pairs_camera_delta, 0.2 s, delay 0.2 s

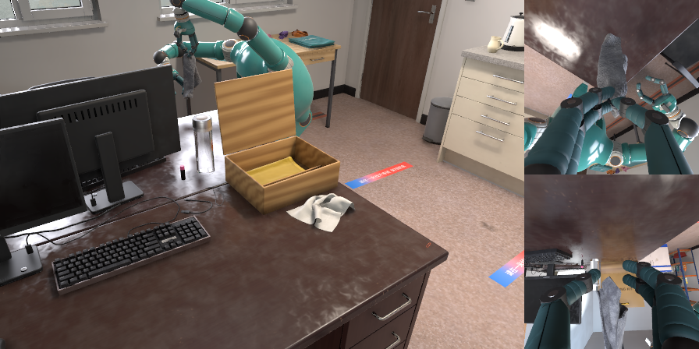R -418 -415 1993, 47 82 -32, 83 -28 49, 31, tips 0 -24 146, 12 23 147, -12 23 147. L -319 -535 1749, 7 72 69, -94 -18 28, 0, tips 0 8 145, 12 -3 146, -12 -3 147. Base. Camera 810, 1 -86 -51

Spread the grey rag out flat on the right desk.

R: position x=+0 y=+5 z=+3 grip=+1 thumb thumb_x=+0 thumb_y=+1 thumb_z=+0 index index_x=+0 index_y=+0 index_z=+0 middle middle_x=+0 middle_y=-1 middle_z=+0 | L: position x=+1 y=+1 z=+1 rotation rx=-0.4 ry=+7.5 rz=+4.5 thumb thumb_x=+0 thumb_y=-15 thumb_z=-7 index index_x=+0 index_y=+12 index_z=-6 middle middle_x=+0 middle_y=+13 middle_z=-6
